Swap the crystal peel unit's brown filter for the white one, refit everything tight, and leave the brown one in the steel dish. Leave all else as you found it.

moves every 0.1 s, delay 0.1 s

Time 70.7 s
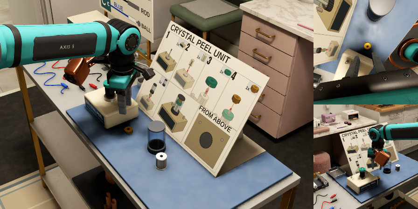C536 R473680499501600500463500407036

R476445538501521500500
R472455544501511500500
R473474543
R477497537
R484513526
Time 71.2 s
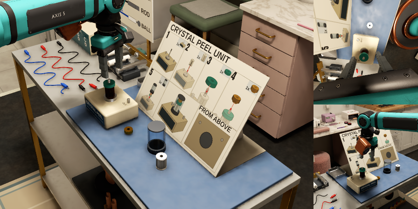C536 R463663517501600500445500416057

R491520514
R496516505
hold
hold
hold
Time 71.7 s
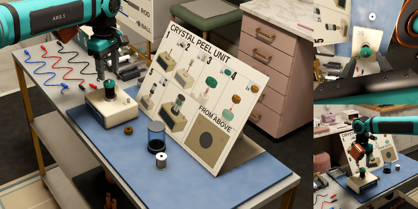C536 R461669521500600500446500416057

hold
R499505500
R500510500
R500518500
R500521499
R499519499
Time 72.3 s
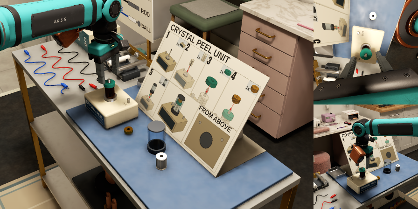C536 R461674521500600500446500416057

R499513499
R499507499
hold
hold
R500499499500500500460
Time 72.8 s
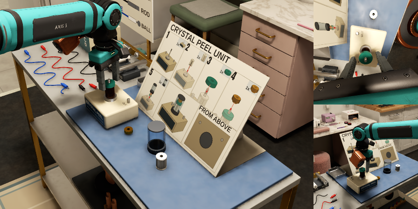C536 R461679521500600500446500416057

R500499500500500500460
R500499500500500500460
R499499499500500500490
R499499499500500500490
R499499499500500500490
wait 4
R500493499
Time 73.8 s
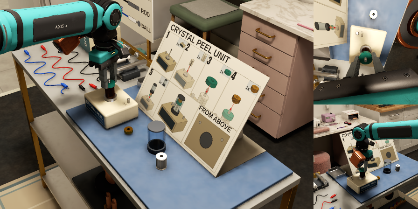C536 R461679521500600500446500416034

R500486499
R500476499
R500471498
R500475488
R501485476
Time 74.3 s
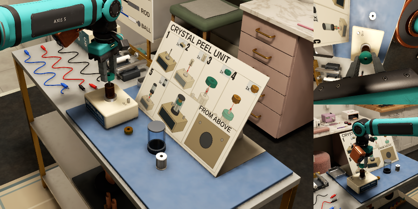C536 R461670520500600500446500416034

R503504459
R504522448
R504537443
R504546445
R504552451
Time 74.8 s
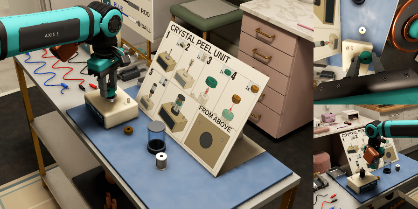C536 R463680499500600501446500416034

R503555458
R502553469
R501548479
R500537489
R499526496
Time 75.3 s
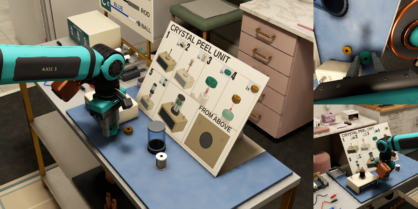C536 R464701487500600500446500416034

R499514499
hold
hold
hold
R499500499500500500514
hold
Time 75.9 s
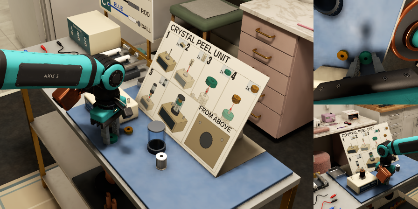C536 R464706486500600500446500416034

hold
hold
R500493499
R500483500
R499467503
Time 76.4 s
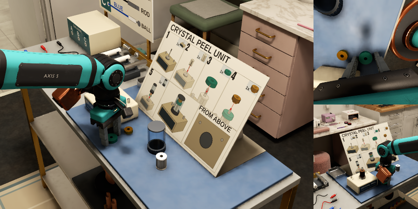C536 R464705486500600500446500416048

R499450508
R498439518
R497435531
R495440544500500500503
R495449555
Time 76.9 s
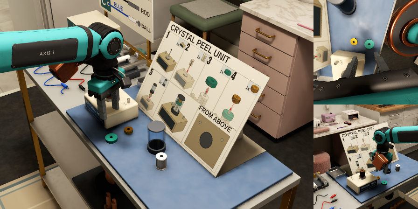C536 R463680496500600500446500416051

R494461558
R494474557
R495485547
R496495535
R497500521
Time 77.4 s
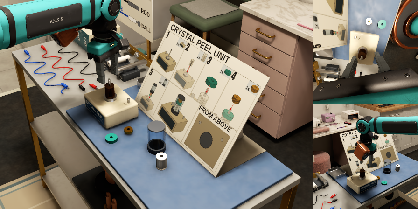C536 R461669518500600500445500416051

hold
hold
hold
hold
R500507500
R500515500
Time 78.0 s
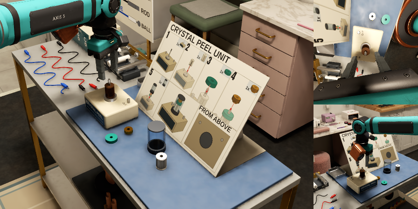C536 R461670521500600500446500416051

R500526499
R500531499
R500528499
R500520499
R500511499
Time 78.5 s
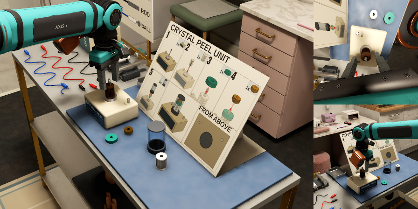C536 R461680521500600500446500416051

hold
hold
R499499499500500500460
R499498499500500500460
R499498499500500500460
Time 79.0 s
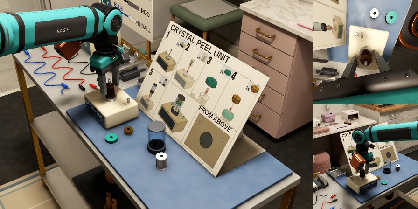C536 R461683521500600500446500416032

R500498500500500500490
R500499500500500500490
R500499499500500500490
R499499499
hold
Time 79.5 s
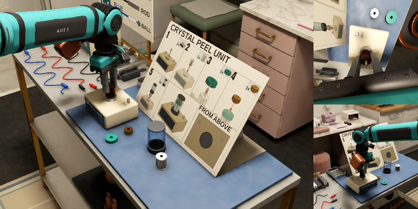C536 R461683521500600500446500416029

hold
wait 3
R500491499
R500482499
R500467499
R499456499500499500500
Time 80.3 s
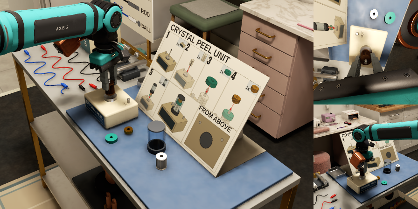C536 R461678521500600500446500416029

R499449499500492500500
R500450501500483500500
R504462513498470499500
R509477527496460499500
R517496545494454498500
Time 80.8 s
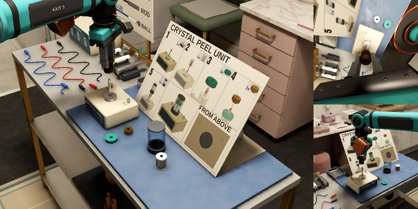C536 R462660524501600499474499404029

R525509557494452498500
R531520562493452499500
R536526561493454500500
R539531557493461500500
R542534552494470499500
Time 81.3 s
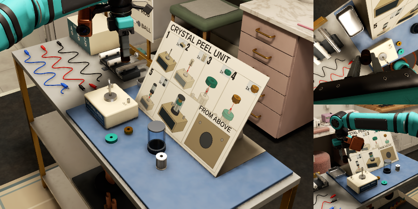C536 R476668550505599491542489410029

R542538545496482499500
R541539538
R535538528500497499500
R528534518
R519527509501500499500
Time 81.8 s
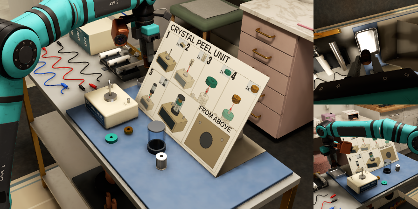C536 R491683566507599488557486419029

R513520502
R507511499
hold
hold
hold
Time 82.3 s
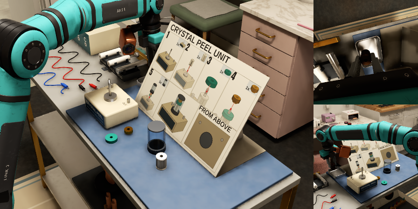C536 R495690567508599488556486419029

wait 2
R500504499
R500509498
R500516498
R500519498
R500517498
R500512498
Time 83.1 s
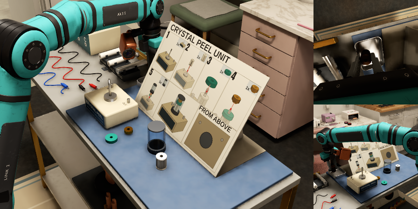C536 R496696567508599488556486419029

hold
hold
R500499499
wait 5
R500498499
hold
hold
R500499499500500500519
